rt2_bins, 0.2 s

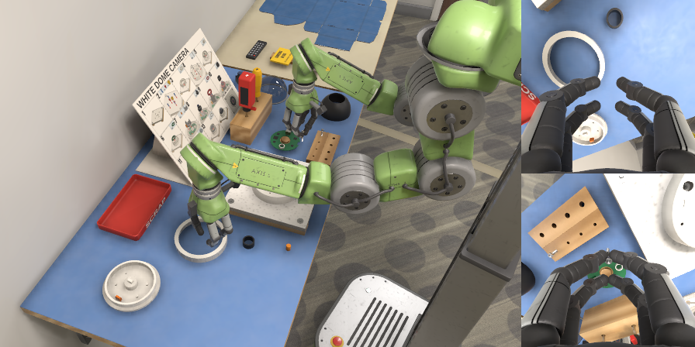R 481 -57 106, 0 0 -100, 26 97 0, 0, tips 18 -7 147, 18 9 147, -18 7 146, -18 -7 146. L 441 406 130, 0 0 -100, -96 28 0, 19, tips 18 18 146, 18 -18 146, -18 -18 146, -18 18 146. Base. Camera -27 900 1042, 38 -57 -72, -82 -57 2

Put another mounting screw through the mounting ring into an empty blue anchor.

0 135 162 137 128 128 128 255 128 128 128 128 128 128 128 128 128 128 128 128 128 128 128 128 128 128 215 128 128 128 128 128 128 128 128 128 128 128 128 128 128 128
